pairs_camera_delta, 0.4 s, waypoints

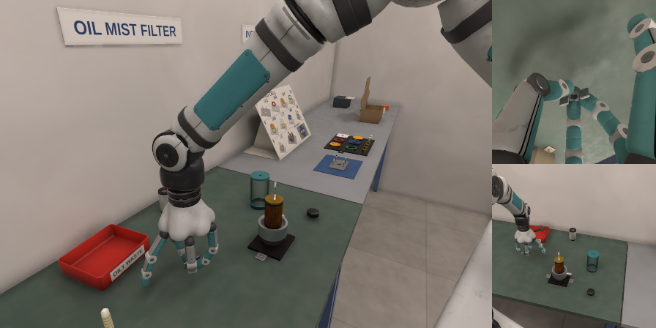R -112 202 580, 0 91 41, 76 26 -59, 12, tips 0 -14 145, 89 -29 145, 8 12 146, -8 11 146, -89 -29 145. Base. Camera 483, 1 -91 -40

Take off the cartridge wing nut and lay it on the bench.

position x=-5 y=+45 z=+16 rotation rx=-0.2 ry=-1.0 rz=+0.2 grip=-12 thumb thumb_x=+0 thumb_y=+7 thumb_z=-4 index index_x=+0 index_y=+0 index_z=+0 middle middle_x=-5 middle_y=-7 middle_z=-4 ring ring_x=+5 ring_y=-5 ring_z=-4 little little_x=+0 little_y=+0 little_z=+0 | base forward=+0 left=+0 turn_left=+0.0
